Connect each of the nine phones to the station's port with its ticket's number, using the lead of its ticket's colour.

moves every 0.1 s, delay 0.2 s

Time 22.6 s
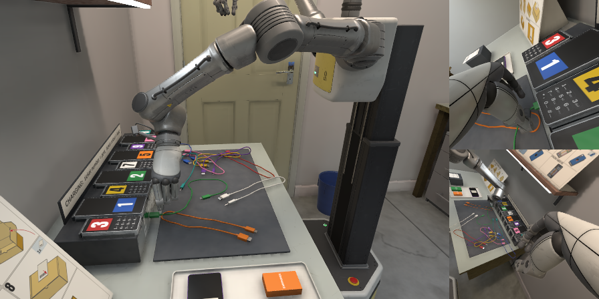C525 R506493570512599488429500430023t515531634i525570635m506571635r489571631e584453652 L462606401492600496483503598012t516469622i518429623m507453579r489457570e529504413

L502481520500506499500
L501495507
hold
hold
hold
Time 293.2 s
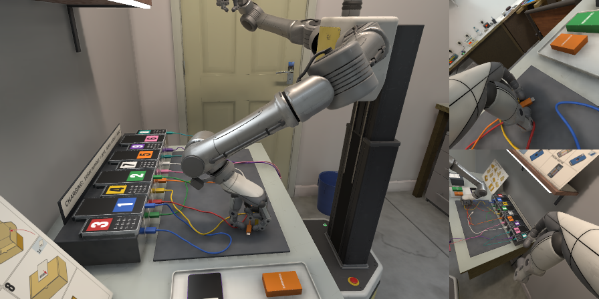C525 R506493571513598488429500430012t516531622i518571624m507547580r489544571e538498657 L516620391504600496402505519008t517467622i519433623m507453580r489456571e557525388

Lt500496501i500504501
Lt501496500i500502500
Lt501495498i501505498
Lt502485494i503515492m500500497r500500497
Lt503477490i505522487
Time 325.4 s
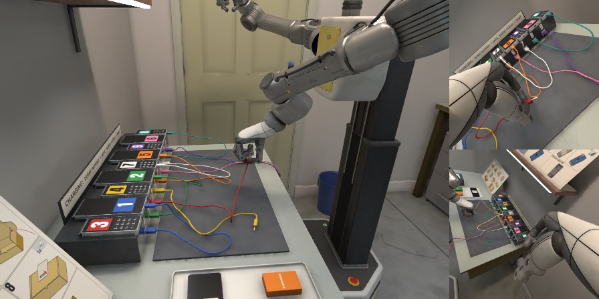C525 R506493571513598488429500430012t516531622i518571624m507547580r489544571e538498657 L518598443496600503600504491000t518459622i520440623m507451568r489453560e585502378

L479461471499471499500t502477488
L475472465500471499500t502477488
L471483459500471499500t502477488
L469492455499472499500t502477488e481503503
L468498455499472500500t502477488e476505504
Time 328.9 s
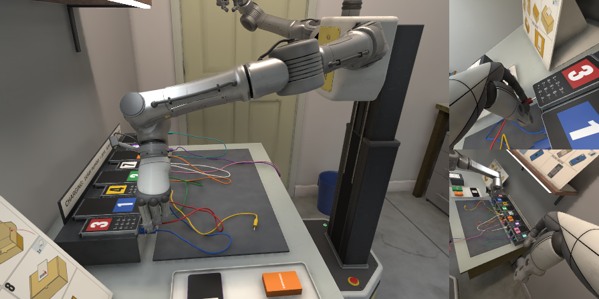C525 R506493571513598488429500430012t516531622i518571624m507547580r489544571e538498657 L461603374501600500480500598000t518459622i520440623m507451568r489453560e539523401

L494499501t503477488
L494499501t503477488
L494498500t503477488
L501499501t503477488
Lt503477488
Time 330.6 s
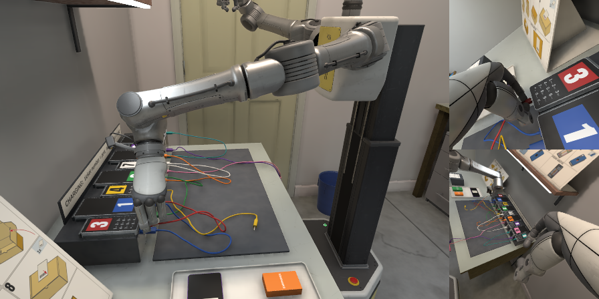C525 R507492571512598488429500430012t516531622i518571624m507547580r489544571e538498657 L459603374501600500479500598000t518459622i520440623m507451568r489453560e536524403

Lt503477488
L497499501t503477488
Lt503477488
Lt503477488
L498499501t502484493i502514493
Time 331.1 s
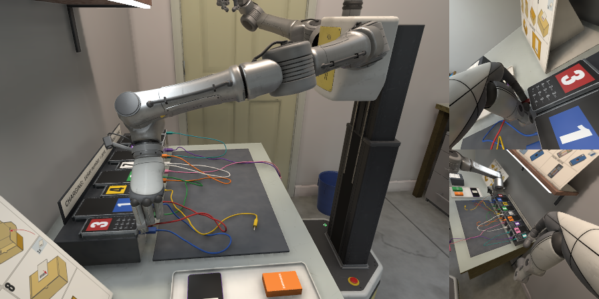C525 R506493571513598488429500430012t516531622i518571624m507547580r489544571e538498657 L458603374501600500479500598000t518459622i520439623m507451568r489453560e535524405

L499499501t500496499i500504499
L501499501t500501500i501500500
Li501499500
Lt500501499
Li500499500
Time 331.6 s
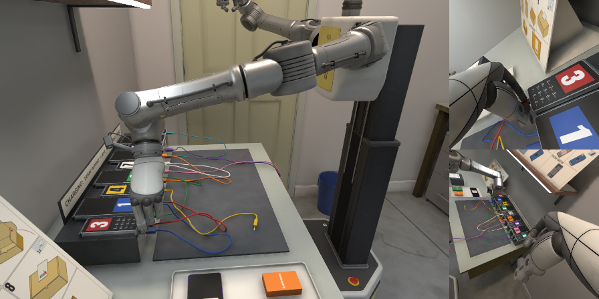C525 R506493571513598488429500430012t516531622i518571624m507547580r489544571e538498657 L458603374500600500480500598000t518460622i520438624m507451568r489453560e536524404

Lt499504500i499497499
Lt499505500i499495499m500501505r500502504
Lm500502508r500501506
L503498501i499498501m500502508r500501506
Lt500501501m500500506r500501506
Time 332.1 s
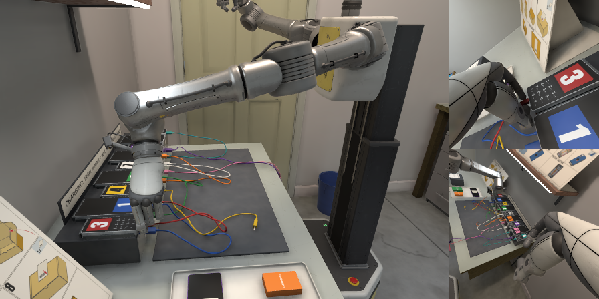C525 R506493571513598488429500430012t516531622i518571624m507547580r489544571e538498657 L458603374500600500480500598006t517464622i519434623m507452570r489454563e536524404

L503498500m500500505
Lm500500502r500501504
Lm500500502r500501502
hold
L504493501
L509482502
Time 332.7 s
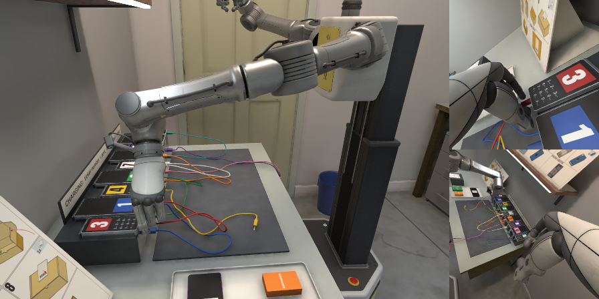C525 R506493571513598488429500430012t516531622i518571624m507547580r489544571e538498657 L458603374500600500480500598007t517466623i518432624m507454579r490456571e536524403

L519475504500497500500
L533474507500493500500
L545480513500486500500
L551488520500479500500
L553495525501474499500
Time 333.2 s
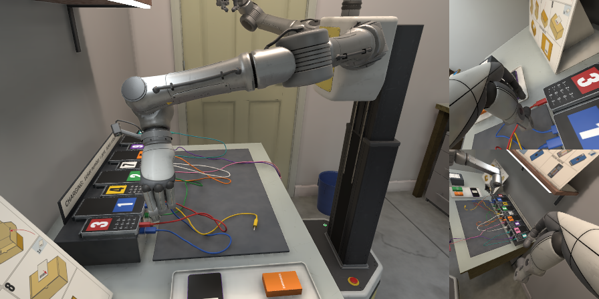C525 R506493571513598488429500430012t516531622i518571624m507547580r489544571e538498657 L466595376500600499475501597007t517466623i518432624m507453580r490457571e543517397

L553499527501473499500
L553500527501473499500
L554500527501473498500
L553503526501472498500
L552511525501471499500
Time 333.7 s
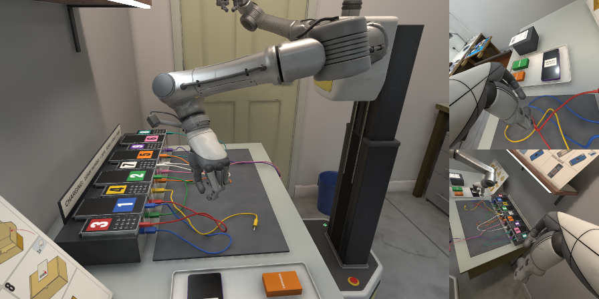C525 R506493571513598488429500430012t516531622i518571624m507547580r489544571e538498657 L493592388499600499437500577007t517466623i518432624m507453580r490457571e556513388

L545521522501472499500
L535531518502475499500
L525532513502479499500
L517526509501485499500
L511517505501491499500
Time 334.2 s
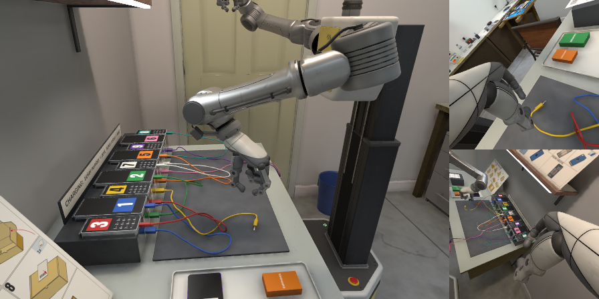C525 R506493571513598488429500430012t516531622i518571624m507547580r489544571e538498657 L517600400499600499408500538007t517466623i518432624m507453580r490457571e565517383

L505507503501496500500
hold
hold
hold
hold
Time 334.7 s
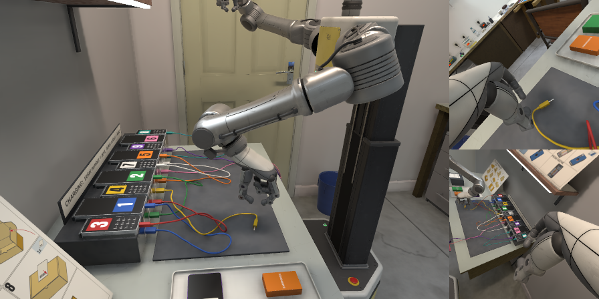C525 R506493571513598488429500430012t516531622i518571624m507547580r489544571e538498657 L522608402500600500403500524007t517466623i518432624m507453580r490457571e566521383

hold
L500500501
hold
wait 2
L500506496498500499500
L499514491497500498500
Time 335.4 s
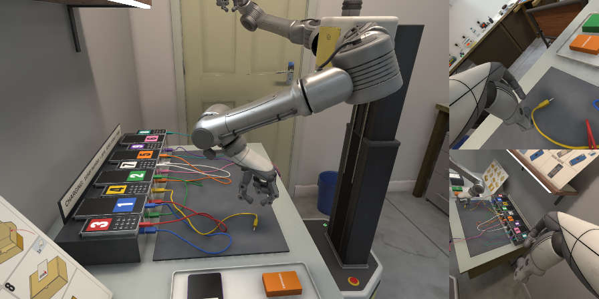C525 R506493571513598488429500430012t516531622i518571624m507547580r489544571e538498657 L521608402500600500403500524007t517466623i518432624m507453580r490457571e566521383

L499521489497501497500
L500523491497501498500
L501519494
L502513498
L502506500
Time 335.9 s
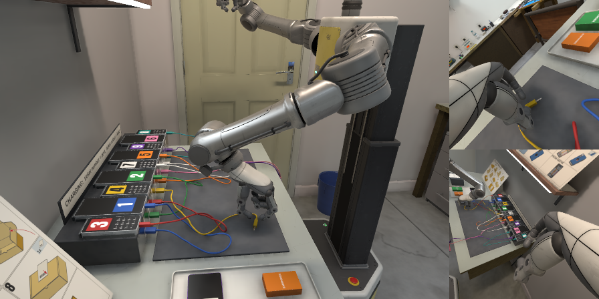C525 R506493571513598488429500430012t516531622i518571624m507547580r489544571e538498657 L521618398504600496403505524007t517466623i518432624m507453580r490457571e563527385

hold
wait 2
Lt501496500i501504500
Lt501495500i501506500
L501500501t501495500
Lt501495500i500506500
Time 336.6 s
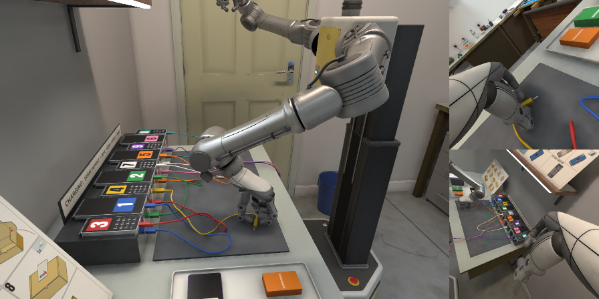C525 R506493571513598488429500430012t516531622i518571624m507547580r489544571e538498657 L521620397504600495403505524006t517465622i518433624m507453580r490457571e562529385

Lt501495500i500506500
L500500501t500499499i500501499
Lt501491496i502509495m500500499r500500499
Lt502482492i504517489m500500497r500500497
Lt503476489i505522486m500500496
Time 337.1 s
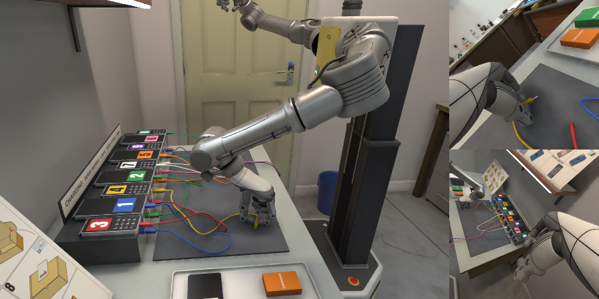C525 R506493571513598488429500430012t516531622i518571624m507547580r489544571e538498657 L521620397504600495403505524000t518460623i519438625m507453580r490457571e562529385

Lt502478489r500500497
Lt502478489m500500497r500500497
Lt502479490m500500497r500500497
Lt502479490m500500497r500500497
Lt502478490m500500497r500499497
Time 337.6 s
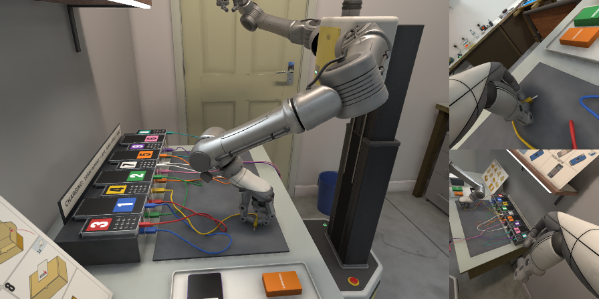C525 R506493571513598488429500430012t516531622i518571624m507547580r489544571e538498657 L521621398503600495403504524000t518458621i519439623m507453575r490457567e562529385

L501497500t502478490m500500497r500499497
L501494501t502478490m500500497r500499497
L501489501t502478490m500499497
L501484501t502478490r499499498
L501485500t502478490
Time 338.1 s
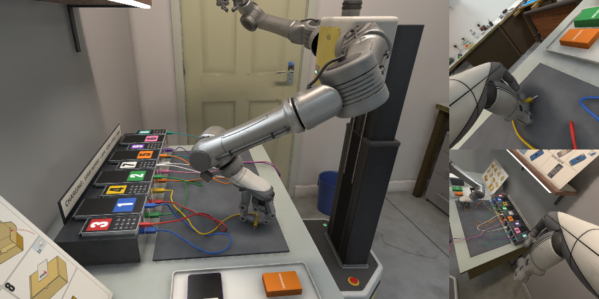C525 R506493571513598488429500430012t516531622i518571624m507547580r489544571e538498657 L521620397504600495403505524000t518458621i519439623m507453570r490455562e562528385

Lt502478490m500499499r500498499
Lt502478490
Lt502478490
L501499501t502478489
L498493502500503500500t502478489
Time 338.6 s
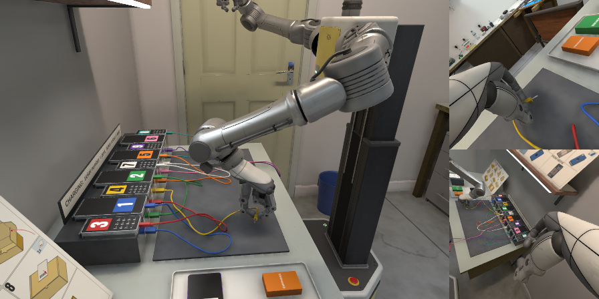C525 R506493571513598488429500430012t516531622i518571624m507547580r489544571e538498657 L521615397503600495403504524000t518458622i519439623m507451568r489453560e563526384

L492482503500508500500t502478490
L484470505500515501500t502478490
L479460507500520501500t502478490
Re499500499 L474456508500524501500t502478490e485473507
L470455508500526501500t502478490e483469510
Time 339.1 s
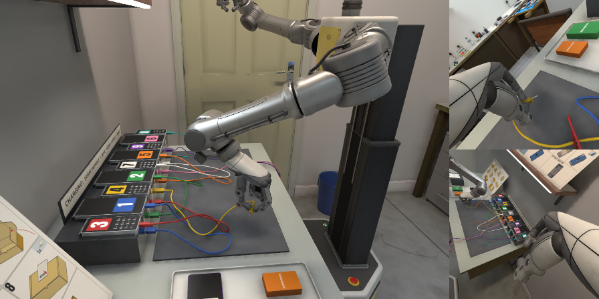C525 R506493571513598488429500430012t516531622i518571624m507547580r489544571e538498657 L517608398502600496407504536000t518458622i519439623m507451568r489453560e562522385

L464461510500527501500t502478489e478473514
L457473512500527501500t502478489e474483517
L451485513500527501500t502478489e470492520
L448495513500526501500t501478490e469499522
L449505513500526501500t501478490
